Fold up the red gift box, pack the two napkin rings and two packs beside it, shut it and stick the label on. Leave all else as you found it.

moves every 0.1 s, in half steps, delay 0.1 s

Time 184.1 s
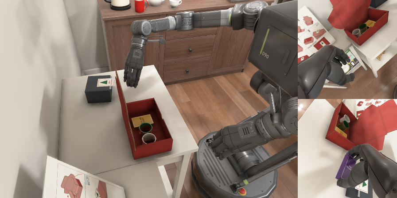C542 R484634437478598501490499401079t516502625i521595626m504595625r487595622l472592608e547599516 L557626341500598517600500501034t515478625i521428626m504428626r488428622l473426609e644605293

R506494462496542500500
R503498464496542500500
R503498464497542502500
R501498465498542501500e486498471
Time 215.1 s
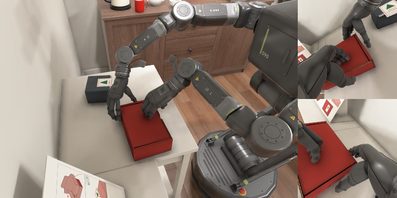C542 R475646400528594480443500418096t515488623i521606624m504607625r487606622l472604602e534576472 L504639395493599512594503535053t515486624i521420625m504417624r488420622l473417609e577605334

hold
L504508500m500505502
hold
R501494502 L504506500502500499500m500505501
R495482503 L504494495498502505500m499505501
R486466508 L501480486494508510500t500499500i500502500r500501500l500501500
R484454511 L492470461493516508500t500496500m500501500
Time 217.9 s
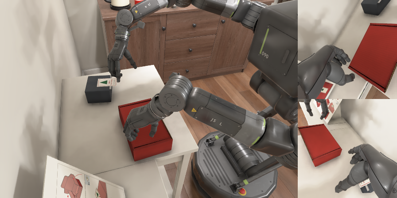C542 R474622432528594480443500418076t515488623i516606624m505551598r488551604l473563607e539560499 L494626354507600499596493475036t515478625i521428625m504427625r488427622l473425609e584590317

Rm502493479r501488466l506476454
Rm500498493r501499489l501497475
Rm500500495r501500498l500501492
R501498502499502503500t500502501i500498501r500501496l500501497
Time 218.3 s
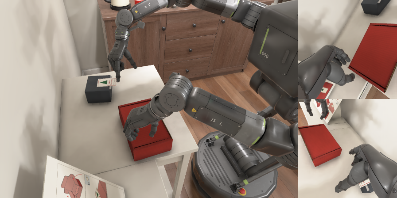C542 R474622432528594480443500418072t515488623i515605624m506543577r490540570l479539562e539560499 L494626355507600499596493475036t515478625i521428625m504427625r488427622l473425609e584590317

R500502509499508510500t500507502i500494502m500500497
R501506518495514516500t500502501i500498501m500500499l500500499
R501510522496518521500t500506502i500495502r500500499
R499512523495518524500t500514503i500487503m500500498r500500497l500500498
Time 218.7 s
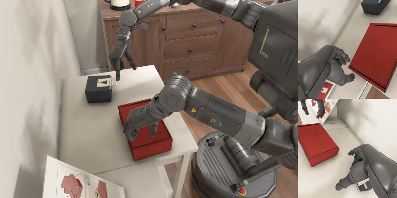C542 R473623435518595477437493423065t515492624i515601625m506544574r490540567l479539560e541558506 L494626355507600499596493475036t515478625i521428625m504427625r488427622l473425609e584590317

R498512522495518524500t500503500i500498500m500500501r500500499l501500500
R500512521494518522500t500508501i500493501m500500499r500500498l500500499
R499512519494520522500t500493498i500507498m500500501r500500501l500500501
R500512521495520524500t500499499i500506498
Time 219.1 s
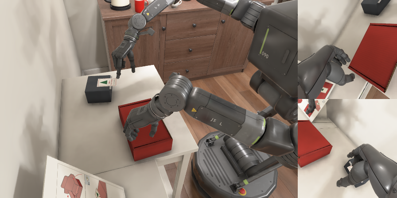C542 R472626438502596472431481430051t515501626i515590628m506544573r490540565l479539559e544557512 L494626355507600499596493475036t515478625i521428625m504427625r488427622l473425609e584590317

R500512521495518524500
R500512521495518524500t500502499i500501498
R499512519494518522500t500502499i500497498
R499512519495520524500t500503500i500495499
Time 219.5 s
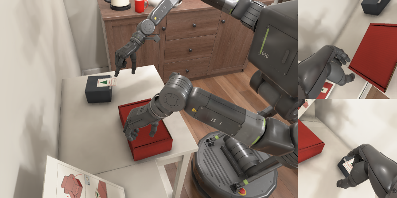C542 R471629443481593469426466442053t515500624i515592626m506544574r490540566l478539560e548555518 L494626355507600499596493475036t515478625i521428625m504427625r488427622l473425609e584590317

R499512519495520524500t500505500i500499499e506510515
R499512519495518524500t500506500i500496500e505526522
R498516522494518522500e504544528
R499512519494518522500t500505500i500495500e503544526
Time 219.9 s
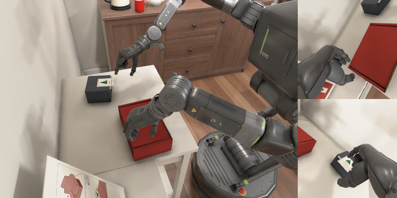C542 R469632447463588469426452453045t515506624i515588626m506544574r490540566l478539560e549559522 L494626355507600499596493475036t515478625i521428625m504427625r488427622l473425609e584590317

R501516518494520522500t500505500i500496500e503552521
R501514513495518524500t500508500i500493500m500500499r500500499l501500499e501556518
R502510503495518524500t500501500i500498500m499500500r500499500l501500500e500556512 Le500494500
R506510494495518524500t500503500i500495500m500500501r500500501e494556501
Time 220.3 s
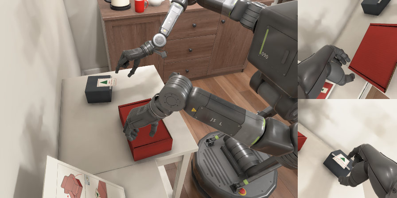C542 R468635450446580472429440465036t515512624i515581626m506544574r490540566l479539559e550569526 L494626355507600499596493475036t515478625i521428625m504427625r488427622l473425609e584590317

R509504488493520524500t500503500m500500501r500500501e493554495
R512510484495518524500i500495500e489556488
R511506482494518522500t500504500i500496500e489556484
R509508483495518524500t500504500i500495500e488558479
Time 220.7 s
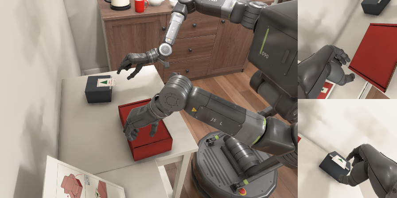C542 R469636448433570476434429475031t515515624i515577626m506544575r490540566l479539560e549576525 L494626355507600499596493475036t515478625i521428625m504427625r488427622l473425609e584589317

R509508483493520524500t500504500
R509508483495520524500t500504500i500495500
R511508482494518522500t500504500
R509506483495518524500t500504500i500495500
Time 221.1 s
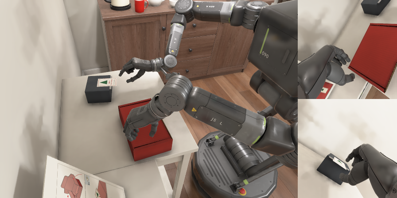C542 R470637445419557484445418487022t515520624i516571626m506544575r490540566l479539560e545588518 L494626355507600499596493475036t515478625i521428625m504427625r488427622l473425609e584589317

R509508483495518524500t499504500
R507508484494518522500t499504500i499497500
R506504490496512514500t500504499i500495499m500500499r500500499
Rt501511498i501487497m500500497r500500497l500500498
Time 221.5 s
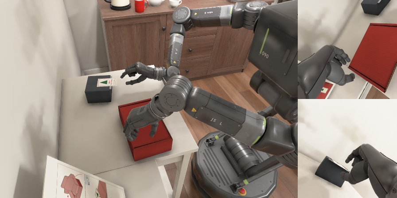C542 R471639442411545491455411495017t515524624i515568626m506544575r490540566l479539560e543595512 L494626355507600499596493475036t515478625i521428625m504427625r488427622l473425609e584589317

Rt500501500i500498500m500500499r500500499l499500500
Ri499505501m500500501r500500501l500500501
hold
R490500499
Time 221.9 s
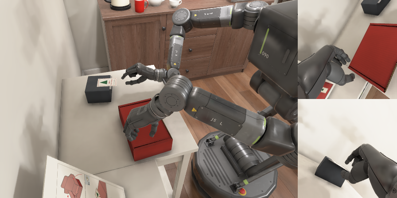C542 R471639442411544492456410496013t515527624i515566625m506544574r490540566l479539560e543596510 L494626355507600499596493475036t515478625i521428625m504427625r488427622l473425609e584589317

R469506497e492502482
R456508495t500501500i500499500e490502474
R454506496i500499500e491504475
R464502497t500503500i500497500e494504481
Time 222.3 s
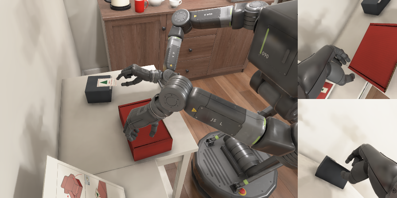C542 R465640442411544492456410496014t515527624i515566625m506544574r490540566l479539560e542597508 L494626354507600499596493475036t515478625i521428625m504427625r488427622l473425609e584589317

R474500499t501509498i501491498m500500498r500500498l500500498e494504485
R483496498t500502499i500497499m500499500r500500499l500500499e496500489
Rt500499500i500502500m500500501r500500501
Rm500500501r500500501l500500501
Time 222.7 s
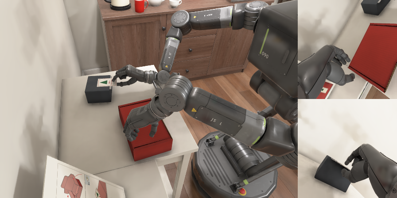C542 R459641441411544492456410496006t515532623i516561624m506543574r490540565l478539559e541597505 L494626355507600499596493475036t515478625i521428625m504427625r488427622l473425609e584589317

R503498501t500498501
Rt500503501i500497501
hold
Rt500505500i500495500
Rt500505500i501493500
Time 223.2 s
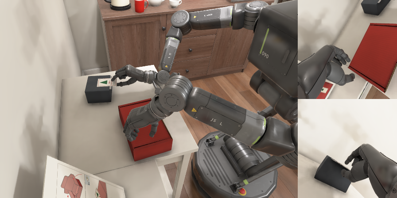C542 R459641441411544492456410496006t515532625i516561626m506543574r490540566l478539560e541597505 L494626354507600499596493475036t515478625i521428625m504427625r488427622l473425609e584589317

Rt500505500i501494500
Rt500505500i501494500
Rt500505500i501494499
Rt500505500i500498500
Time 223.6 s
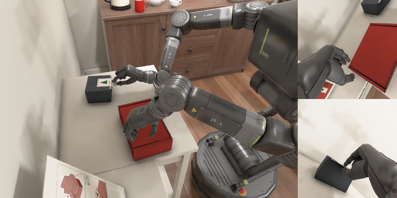C542 R459641441411544492456410496000t515538625i517555626m506543574r490540566l478539560e541597505 L494626354507600499596493475036t515478625i521428625m504427625r488427622l473425609e584589317

R500498500t500506498i501492497
Rt502519491i504477490m500500497r500500497l501500498
Rt504531483i507466480
R502500499500500500500t504533481i508463477m500500497r500500497l501501497
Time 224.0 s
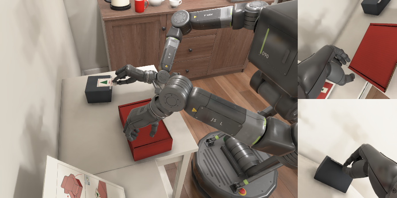C542 R459640441411544492456410496000t515541624i516553626m506543574r490540565l478539559e541597505 L494626354507600499596493475036t515478625i521428625m504427625r488427622l473425609e584589317

Rt504532482m500500497r500500497
R504502500m500500497r500500497l501500498
R504494500i508465478m500500497r500500497l500500498
R507484501m500500497r500500497l500500498
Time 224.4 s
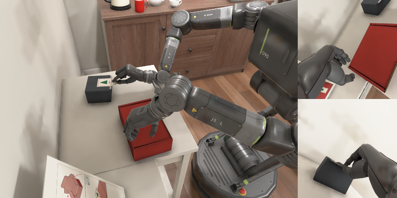C542 R459640441410543492457410496000t515543623i517552625m506544569r490540562l479540556e541597504 L494626355507600499596493475036t515478625i521428625m504427625r488427622l473425609e584589317

R509474500
R513466499t504530483i508464477m500500497r500501497l500501498
R514454501
R513446502e501470518
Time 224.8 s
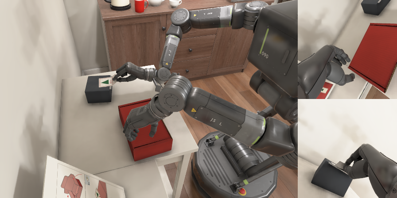C542 R460636441411544492456410496000t514544622i517552625m506544566r490540559l479540553e541595507 L494626355507600499596493475036t515478625i521428625m504427625r488427622l473425609e584589317

R512440500m500501498r500501499l500501498e501464518
R516440496500498500500e502464520 Lt500498500i500502500m500502500r500503500l500503500
R533458473499494498500e498480505 Lt500495499i500501500m500501500
R552478446501490497500t506528484r499501499e494492490 Lt501488497i500505499m500502499r500505500l500505500
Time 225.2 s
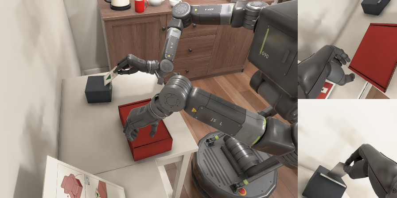C542 R463624441411544491456410496000t514544622i517552625m506545563r490542557l478542551e542587511 L494626355507600499596493475034t515477625i521429625m504428625r488428622l473426609e584589317

R565492427502486495500e491502475 L502498499498502501500t500497500i500504500m500504500l500503500
R566494422502486495500e489500472 Lt500494499i500503500m500502500r500503500l500504500
R567496424502486495500e487500468 Lt499503501i500500501l500502500
R565494424502486495500e488500466 Lt500499500i500504500m500504500r500505500l500505500
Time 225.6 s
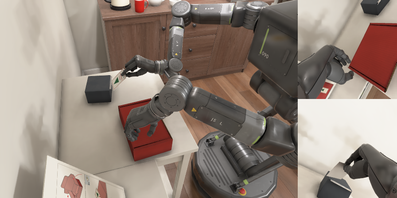C542 R474623429413547485454412492000t515544622i517552625m506545563r490542556l478542551e540587508 L494626354507600498596493474024t515471624i521433625m504431625r488432622l473430609e584589317

R565494424502484495500e488502463 Lt500499501
R564494425501486493500e488502458 L501496502i500505500m500504501r500505500l500505500
R562496426501486493500e488506454 L501498502500502500500t500497500i500504500m500504500r500504500
R556498423502488495500e487508448 Lt500496500i500504500m500505500r500505500l500505500
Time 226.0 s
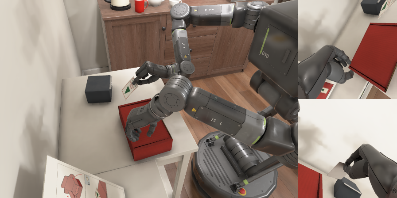C542 R486622414417551477451414486000t515544622i517552625m506545563r490542556l478542551e538588500 L494626354507600498596493474018t515469624i521437625m504435625r488438622l473436609e584589317

R544506423501492497500e487514436 Lt500496500i500505500m500505500
R536510420e490520425 L502498499t500496500i500505500m500505500r500505500l500505500
R527512421e495524421 Lt500496500i500505500m500505500r500505500l500505500
R523516426e498524423 L502498499500502500500t500496500i500505500m500505500r500505500l500505500
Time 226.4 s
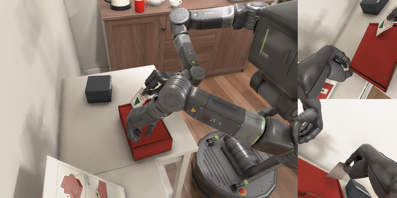C542 R495624398420553473450415483000t515544622i517552625m506545563r490542556l478542551e535590488 L493626354507600498596493473008t515465624i521442625m504441625r488443622l473441609e584589317

R514524451 Lt499496500i500505500m500505500r500504500l500504500
R505526481 L501496502t499496500i500505500m500505500l500503500
R500528500 Lt500496500
R502528503 Lt501491497i499506498m500503499
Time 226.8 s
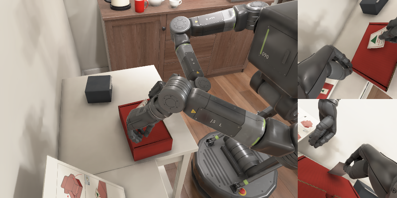C542 R498629387420553473450415483000t515544622i517552625m506545563r490542556l478542551e536596477 L493626354507600498596493472000t515460625i521448626m504448626r488449622l473447609e584589318

R501526502 Lt502480492i499512495m501506497
R503524501 Lt503478491i499512495m501506497
R504520503t506527485r500501500e503508496 Lt502485494i499510496m500504498
R505518504 Lt501496498i499504498m500501499
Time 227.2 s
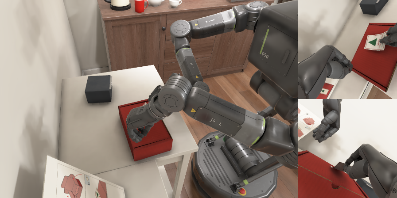C542 R498634387420553473450415483000t515544622i517552625m506545563r490542556l478542551e537599476 L493626354507600498596493472000t515455623i522449626m504450625r488449622l473447609e584589318

R504510503 Lt501500500i499502499m499500500
Lm500501500
Lt500498499m500501500
hold
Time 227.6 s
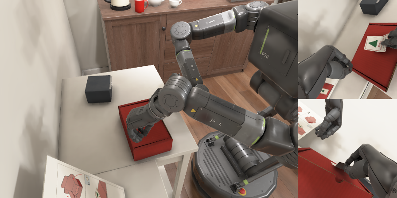C542 R498637387420553473450415483000t515544622i517552625m506545563r490543556l478542551e537600476 L493626354507600498596493472000t515458624i522448626m504450625r488449622l473447609e584589318

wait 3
R500498504 L502498503
hold
hold
L501498502
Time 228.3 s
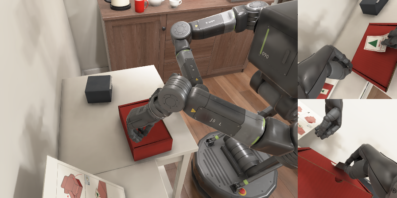C542 R498637388420553473450415483000t515544622i517552625m506545563r490543556l478542551e537600476 L493626354507600498596493472000t514458623i522448626m504450625r488449622l473447609e584589318

Rt507527486i508463476
hold
L495502519
R502496499500504500500 L483512548
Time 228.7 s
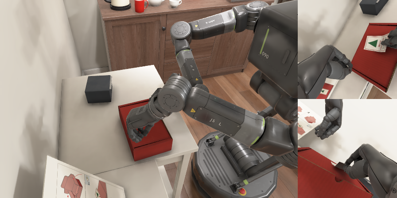C542 R498637388420553473450415483000t515544623i517552625m506545563r490543556l478542551e537600476 L493626354507600498596493472000t514458623i522448626m504450625r488449622l473447609e584589318

R502498499500506500500 L473522575
R502498499500508500500 L468524582
R502498499500508500500 L467524585
R503496498500508500500 L469522584501498502500t501497499
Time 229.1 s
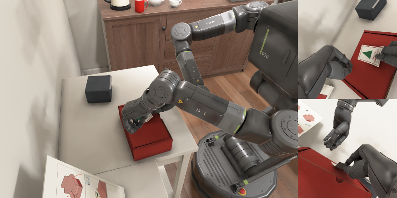C542 R498637387419553476449415485000t515544623i517552625m506545563r490543556l478542551e537601474 L487631370507600498596492472000t514458623i522448626m504450625r488449622l473447609e576591329

R503496498500506500500 L476524573
L488526552
L498528533
L503526517
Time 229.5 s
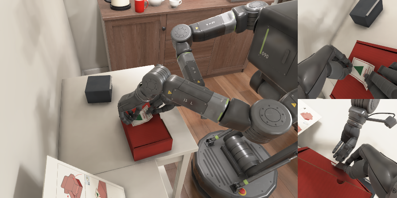C542 R498636387418553479448415487000t515544623i517552625m506545563r490543556l478542551e537601473 L483636381507600498596493473000t514458623i522448626m504450625r488449622l473447609e572593337

L502520508
L502516503
L503514501
hold
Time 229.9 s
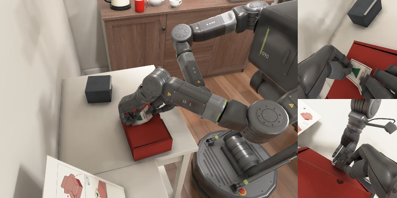C542 R499636387418553479449415487000t516543623i517552625m506545563r490543556l478542551e537601473 L483639383506600499596494473000t514459624i521451625m504451625r488449622l473447609e572595339

L504512500
Lt501496499
L504512500t501497499i500499500
hold
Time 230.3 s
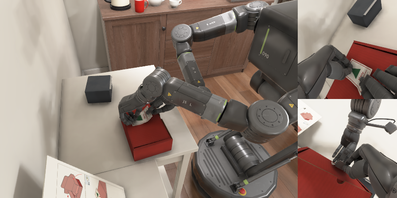C542 R499636387418553479449415487000t516543623i517552625m506545563r490543556l478542551e537601473 L483639383506600499596494473000t514459624i521451625m504451625r488449622l473447609e572595339

hold
Lt500497499
Li501499501
hold
R501498497
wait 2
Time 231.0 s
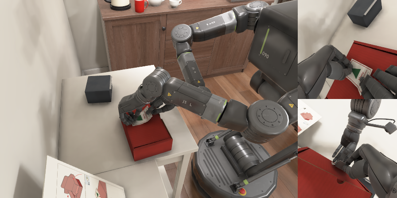C542 R499636387418553479449415487000t516543623i517552625m506545563r490543556l478542551e537602473 L483639383506600499596494473000t514460624i522452625m504451625r488449622l473447609e572595339

R500498500t504521490i506471483 Li500497500
R500496500t502507497i502489496
Rt500499500i500501500 Lt500497498
R502496499 Li501498501
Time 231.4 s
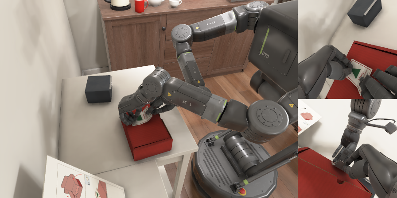C542 R499636387418553479448415487000t516543623i517552626m506545563r490543556l478542551e537601473 L483639383506600499596494473000t514459624i521451624m504451624r488449622l473447609e572595339

R502496499t500499500i500501500 Lt502485494i500505499m501503499
Rt500498500i500501500 Lt504472487i499513495m501506497
R500496500t500495500i499505499m500500501 Lt505466481i498516491m501508495
R501496502t501495501i499504500m500500502r500499502l500499501 Lt505468482i495513493
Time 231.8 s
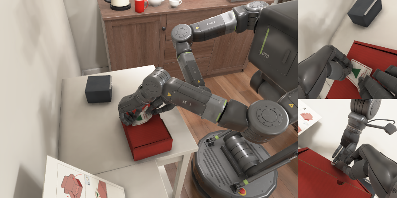C542 R499636387418553479448415486000t515541623i517554626m506545563r490543556l478542551e537601473 L483639383506600499596494473000t514456622i524453624m505452624r488449622l473447609e572595339

R501494502t501489501i499508500l500499503 Lt504474485m500508496
R503494501i499504500m500497505r500498506l500499503 Li498514493
R500494500t500486501i499507500m500498505r500499504l501498505 Lt504481489i499511495m500507497
R500494500t500491501i499503500m500500503l501500503 Lt503489494i501506498m501504499
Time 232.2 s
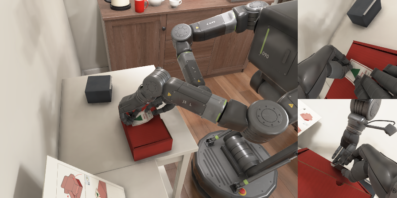C542 R499635387418553479449415486008t515530624i516561625m506543567r490541560l478540554e537601473 L483639383506600499596494473000t513449620i520454623m503451623r488449622l473447609e572595339

R500492500t501490500i500506500m500500502r500500502l500501503 Lt502497498i503501501m500502501
Rt500493500m500499503r500500502l500500502 Lt501505501i504496502m500499502
Rt500496500m500499503r500500502l500500502 Lt499506501i501495502
Rm500500502r500500502 Lt499505500i501494502
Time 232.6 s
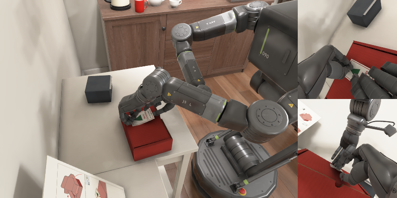C542 R498634387418553479449415487020t515520624i515567625m507542571r490541563l478540557e537601473 L483639383506600499596494473000t513452620i523455624m503452624r488449622l473447609e572595339

Rt500499500m500501502r500500502l501500501 Lt499505500i502494502m499497502
Rt500501500
Rt500502500r500499501 Lt498505501
Rt500503500m500501501l500499501 Lt498505501i503493503m499496503
Rt500503500
